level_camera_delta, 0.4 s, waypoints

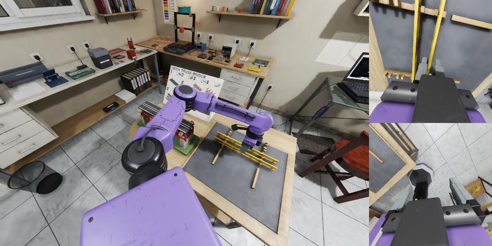R 427 306 -143, 0 100 0, 46 0 -89, 94. L 319 576 352, 0 100 0, -57 0 -82, 20. Head 62 47. Camera 648, 0 73 68, 100 0 0

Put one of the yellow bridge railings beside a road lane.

R500500500 L500524501500500500501 E499500
